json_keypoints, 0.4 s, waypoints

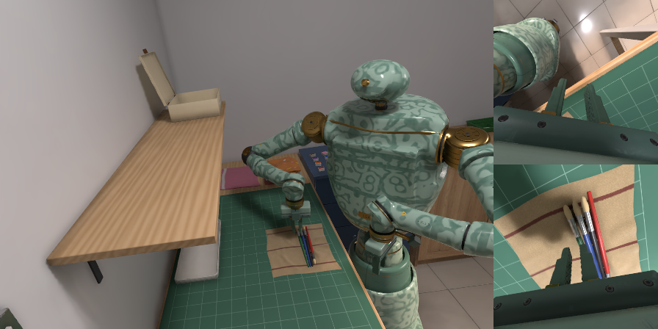R 277 -225 836, 0 0 -100, -58 81 0, 15. L 325 112 872, -1 0 -100, 100 -7 -1, 30. Base. Camera 1046 345 1606, -62 -65 -43, -67 73 -13
{"right": {"points": [276.6, -224.8, 956.0, 286.7, -238.8, 836.0, 266.4, -210.6, 836.0]}, "left": {"points": [325.4, 112.7, 991.9, 349.3, 110.4, 871.8, 299.8, 113.9, 872.1]}, "base": [0.0, 0.0, 0.000]}

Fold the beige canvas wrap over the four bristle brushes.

{"right": {"points": [276.2, -224.5, 956.2, 286.3, -238.6, 836.2, 266.0, -210.4, 836.2]}, "left": {"points": [324.9, 112.9, 992.1, 348.9, 110.6, 871.9, 299.4, 114.1, 872.2]}, "base": [-7.0, 25.0, -0.210]}
